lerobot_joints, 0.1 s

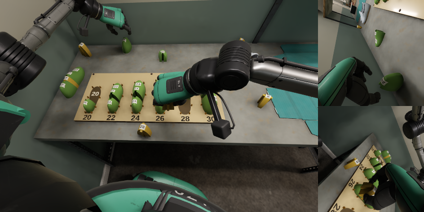R joints 84 31 -87 123 74 -52 -24, 344 95 110, 32 11 -94, -34 94 -1, 15, tips 15 25 124, 15 66 125, 7 45 63, -10 42 56, -22 42 51. L joints 70 48 -49 46 102 -62 -103, 676 431 83, 49 15 -86, -29 96 0, 32, tips 15 -15 124, 15 -79 126, 6 -44 74, -10 -40 66, -21 -39 60. Torso joints 241. Base. Head 20 51. Camera 124 26 466, 48 22 -85, 34 -94 -4
{"right_j1.pos": 84.2, "right_j2.pos": 31.3, "right_j3.pos": -86.7, "right_j4.pos": 122.6, "right_j5.pos": 74.2, "right_j6.pos": -52.4, "right_j7.pos": -24.3, "right_grip.pos": 16, "right_thumb_x.pos": 14.9, "right_thumb_y.pos": 25.1, "right_thumb_z.pos": 124.3, "right_index_x.pos": 14.8, "right_index_y.pos": 65.8, "right_index_z.pos": 125.3, "right_middle_x.pos": 6.6, "right_middle_y.pos": 44.8, "right_middle_z.pos": 63.0, "right_ring_x.pos": -9.7, "right_ring_y.pos": 42.2, "right_ring_z.pos": 56.0, "right_little_x.pos": -22.0, "right_little_y.pos": 41.7, "right_little_z.pos": 50.6, "left_j1.pos": 69.6, "left_j2.pos": 48.5, "left_j3.pos": -48.6, "left_j4.pos": 45.8, "left_j5.pos": 101.6, "left_j6.pos": -61.7, "left_j7.pos": -103.1, "left_grip.pos": 33, "left_thumb_x.pos": 14.9, "left_thumb_y.pos": -14.7, "left_thumb_z.pos": 124.2, "left_index_x.pos": 15.1, "left_index_y.pos": -78.7, "left_index_z.pos": 125.6, "left_middle_x.pos": 5.8, "left_middle_y.pos": -43.8, "left_middle_z.pos": 74.0, "left_ring_x.pos": -10.1, "left_ring_y.pos": -40.2, "left_ring_z.pos": 66.2, "left_little_x.pos": -21.4, "left_little_y.pos": -39.0, "left_little_z.pos": 59.8, "t1.pos": 241.0, "forward.pos": 0.0, "left.pos": 0.0, "turn_left.pos": 0.0, "pan.pos": 20.1, "tilt.pos": 51.2}

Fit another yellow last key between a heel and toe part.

{"right_j1.pos": 83.9, "right_j2.pos": 19.6, "right_j3.pos": -87.0, "right_j4.pos": 114.8, "right_j5.pos": 69.3, "right_j6.pos": -53.1, "right_j7.pos": -18.4, "right_grip.pos": 0, "right_thumb_x.pos": 16.7, "right_thumb_y.pos": 44.1, "right_thumb_z.pos": 119.3, "right_index_x.pos": 17.7, "right_index_y.pos": 47.6, "right_index_z.pos": 119.3, "right_middle_x.pos": 6.6, "right_middle_y.pos": 44.8, "right_middle_z.pos": 63.0, "right_ring_x.pos": -9.8, "right_ring_y.pos": 42.3, "right_ring_z.pos": 55.9, "right_little_x.pos": -21.4, "right_little_y.pos": 40.9, "right_little_z.pos": 51.2, "left_j1.pos": 69.6, "left_j2.pos": 48.4, "left_j3.pos": -48.6, "left_j4.pos": 45.7, "left_j5.pos": 101.7, "left_j6.pos": -61.8, "left_j7.pos": -103.2, "left_grip.pos": 33, "left_thumb_x.pos": 14.9, "left_thumb_y.pos": -14.6, "left_thumb_z.pos": 124.2, "left_index_x.pos": 15.1, "left_index_y.pos": -78.5, "left_index_z.pos": 125.6, "left_middle_x.pos": 5.8, "left_middle_y.pos": -43.9, "left_middle_z.pos": 74.1, "left_ring_x.pos": -10.1, "left_ring_y.pos": -40.0, "left_ring_z.pos": 65.8, "left_little_x.pos": -21.2, "left_little_y.pos": -39.1, "left_little_z.pos": 60.0, "t1.pos": 241.0, "forward.pos": 0.0, "left.pos": 0.0, "turn_left.pos": 0.0, "pan.pos": 20.1, "tilt.pos": 51.0}
